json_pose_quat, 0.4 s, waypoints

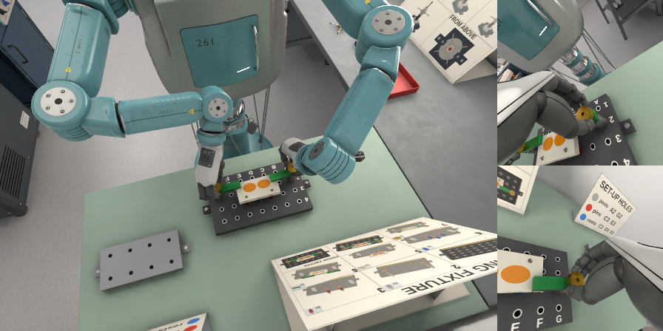R 453 -108 89, 0 0 -100, 82 -57 0, 20, tips 15 29 124, 24 63 125, 6 65 125. L 454 102 89, 0 -1 -100, 97 25 0, 20, tips 16 -29 124, 25 -63 126, 7 -65 125. Base. Camera 777 -79 719, -50 9 -86, 26 97 -4
{"right": {"position": [0.453, -0.108, 0.089], "rotation": [0.002, -0.885, -0.465, -0.002], "gripper": 0.020, "thumb": [0.015, 0.029, 0.124], "index": [0.024, 0.063, 0.125], "middle": [0.006, 0.065, 0.125]}, "left": {"position": [0.454, 0.102, 0.089], "rotation": [0.002, 0.614, 0.790, -0.004], "gripper": 0.020, "thumb": [0.016, -0.029, 0.124], "index": [0.025, -0.063, 0.126], "middle": [0.007, -0.065, 0.125]}, "base": [0.000, 0.000, 0.000]}

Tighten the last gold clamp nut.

{"right": {"position": [0.454, -0.108, 0.090], "rotation": [0.002, -0.887, -0.461, -0.002], "gripper": 0.006, "thumb": [0.017, 0.049, 0.118], "index": [0.023, 0.055, 0.122], "middle": [0.006, 0.055, 0.122]}, "left": {"position": [0.453, 0.101, 0.089], "rotation": [0.000, 0.618, 0.786, -0.001], "gripper": 0.006, "thumb": [0.017, -0.051, 0.117], "index": [0.022, -0.050, 0.122], "middle": [0.006, -0.055, 0.121]}}
